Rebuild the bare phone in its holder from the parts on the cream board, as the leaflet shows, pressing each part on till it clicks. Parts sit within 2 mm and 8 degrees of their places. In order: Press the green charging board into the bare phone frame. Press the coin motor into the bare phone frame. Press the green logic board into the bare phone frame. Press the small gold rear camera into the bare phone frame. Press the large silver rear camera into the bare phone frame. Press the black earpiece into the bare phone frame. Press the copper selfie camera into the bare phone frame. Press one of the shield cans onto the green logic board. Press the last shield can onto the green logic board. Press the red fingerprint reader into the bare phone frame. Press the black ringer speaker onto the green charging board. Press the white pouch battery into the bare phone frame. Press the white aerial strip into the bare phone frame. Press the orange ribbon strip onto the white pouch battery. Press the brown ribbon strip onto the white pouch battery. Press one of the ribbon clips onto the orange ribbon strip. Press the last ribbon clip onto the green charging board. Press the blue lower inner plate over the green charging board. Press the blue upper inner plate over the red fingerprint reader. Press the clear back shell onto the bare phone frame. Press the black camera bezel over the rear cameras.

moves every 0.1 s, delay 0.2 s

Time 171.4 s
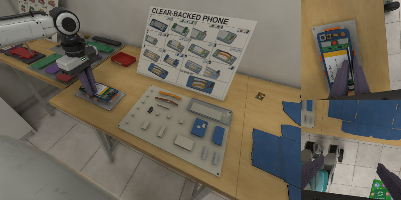C546 R591526240500600500588500453128e611494177 L440603357500600500451500413011e386534305 E528546

hold
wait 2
L500496500
L500493500
L500494500500499500500
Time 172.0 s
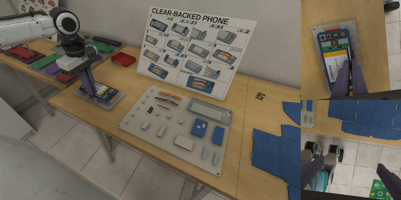C546 R591526240500600500588500453128e611494177 L440603357500600500451500413007e386534305 E528546

L499498500500498500500
hold
L500500500
L501500500500500500493
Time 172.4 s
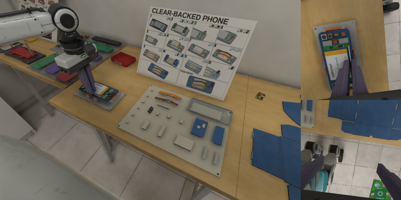C546 R591526240500600500588500453128e611494177 L440601357500600500453500412007e386533305 E528546

hold
L500500500
hold
hold
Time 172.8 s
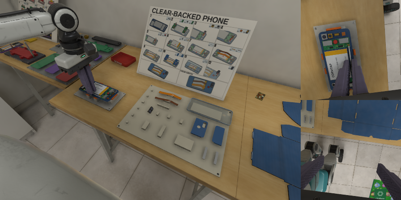C546 R591526240500600500588500453128e611494177 L440601357500600500453500412000e386533305 E528546

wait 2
L500503500
L500506500
L500507500
L500507500
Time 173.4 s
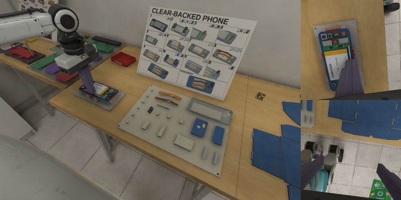C546 R591526240500600500588500453128e611494177 L440602357500600500453500412000e386534305 E528546

L500508500
L500512500
hold
L499512500
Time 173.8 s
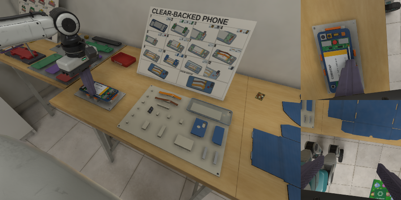C546 R591526240500600500588500453128e611494177 L440603358500600501453500412000e386534306 E528546

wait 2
L500501500499499500500
L500491500499496500500
L503482500500490500500
L508477499500485500540
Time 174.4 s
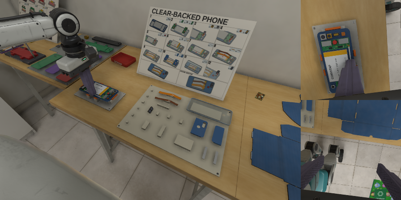C546 R591526240500600500588500453128e611494177 L440602357500600500454500411000e386534305 E528546

L519479500500483500540
L529484501500482500540e517486515
L537491500500482500540e523485519
L542495500500482500540e527489521
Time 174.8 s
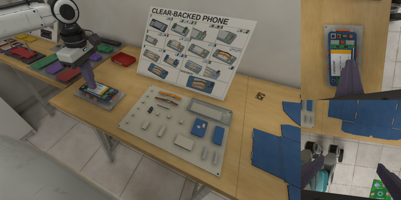C546 R591526240500600500588500453128e611494177 L446594357500600500475500403010e390530309 E528546

L544499500500482500540
L545500500500482499540
L544500500500482499529
L544500500500482500500
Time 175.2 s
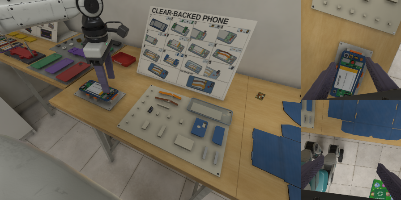C546 R591526240500600500588500453128e611494177 L464592358500600500503500400091e403526318 E528546

L544500500500482500500
L545500501500482499500e536492513
L544500501500482499500e537492511
L544500500500482500500e539495509
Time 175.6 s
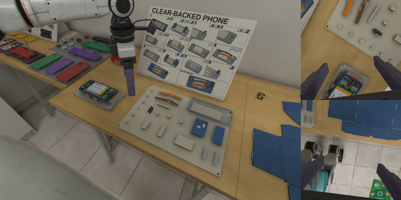C546 R591526240500600500588500453128e611494177 L484592358499600500530500405110e419523325 E528546

L544501500500482500500e540497507
L544502500501482499500
L541504500501482499500
L537508500501482500500
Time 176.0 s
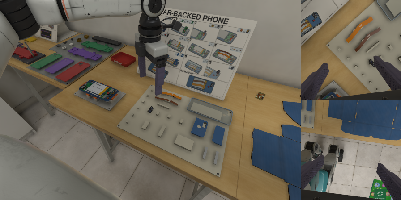C546 R591526240500600500588500453128e611494177 L503592358499600499555500417110e437521329 E528546

L528515501500482500500
L518519501500482499500
L508518501501482499500
L502514500501484499500
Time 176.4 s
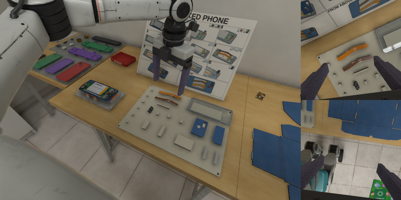C546 R591526240500600500588500453128e610494177 L517596358499600499576500435110e449524329 E528546

L500509500500489499500e499499500
L500505500500495500500e501499500
L501502500500498500500e501500500
hold
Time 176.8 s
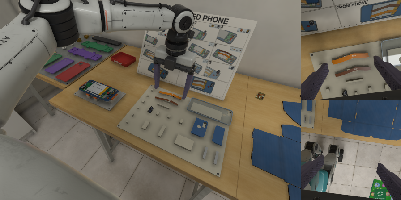C546 R591526240500600500588500453128e611494177 L519602358500600500588500452110e450525329 E528546

hold
hold
L499504500500501500496
L499508500
L500510500500500500500
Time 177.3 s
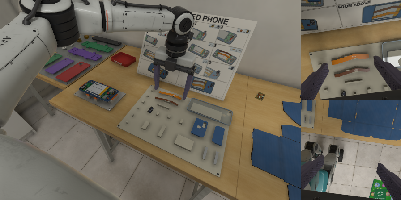C546 R591526240500600500588500453128e611494177 L519603358500600500588500453110e450526330 E528546

L500509500
L500507500
L500504500
L500502500
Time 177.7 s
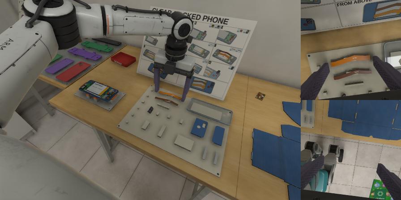C546 R591526240500600500588500453128e611494177 L519606358500600500588500453106e450527330 E528546

hold
L500500500500500500489
hold
hold
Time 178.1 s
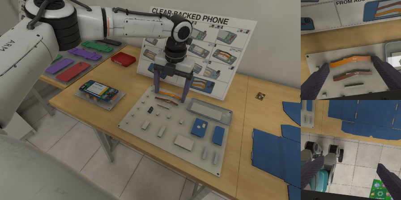C546 R591526240500600500588500453128e611494177 L519608358500600500588500453106e450528330 E528546

hold
hold
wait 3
L500493500
L499485500
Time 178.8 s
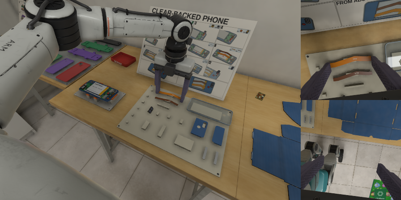C546 R591526240500600500588500453128e611494177 L519608358500600500588500453097e450528330 E528546

L496476500
L490471500
L475471501
L460478501e462487497
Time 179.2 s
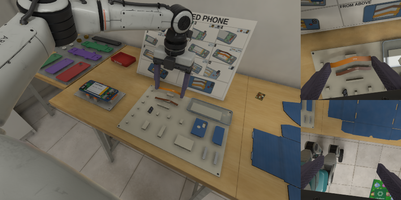C546 R591526240500600500588500453128e611494177 L517600358500600500588500453097e449526330 E528546

L450488501e454491495
L446496501
L444500501
L445501501
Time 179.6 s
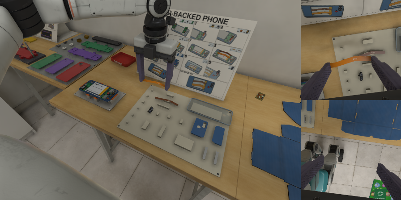C546 R591526240500600500588500453128e611494177 L496592359501600500588500453097e428521327 E528546

L445500502
L445500501e457505481
L445500501e460505479
L446500502
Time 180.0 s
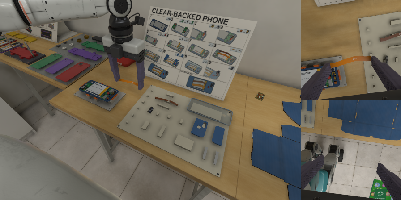C546 R591526240500600500588500453128e611494177 L475592359501600500588500453097e412523323 E528546

L447502502
L451504501
L460509500
L471514501
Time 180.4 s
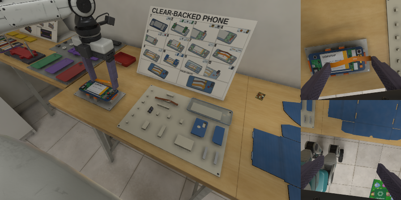C546 R591526240500600500588500453128e611494177 L451592360501600500588499453097e395527313 E528546

L484516501
L495514500
L499507500
L500502500
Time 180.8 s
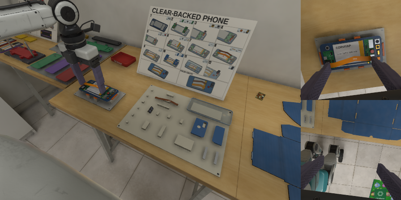C546 R591526240500600500588500453128e611494177 L441599360500600500588500453097e387532307 E528546

hold
hold
L500503500
L500506501
L500506501
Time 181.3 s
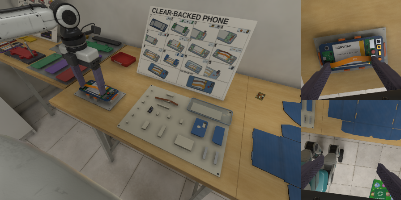C546 R591526240500600500588500453128e611494177 L441600360500600500588500453097e387532307 E528546

L500505500
L500504500
L500503500500500500506
hold
